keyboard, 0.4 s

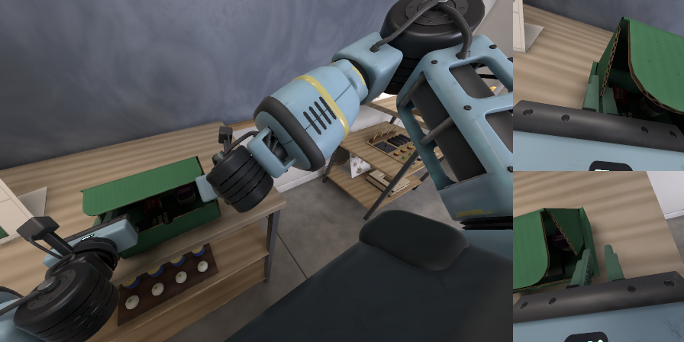R -93 314 301, -34 69 64, 89 1 46, 20. L -331 332 217, -49 30 82, 86 -3 52, 2. Base. Camera 430, 0 68 74, 100 0 0

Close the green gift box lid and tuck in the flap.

R> d1 r38 w4 k5 q12 l7 L> x2
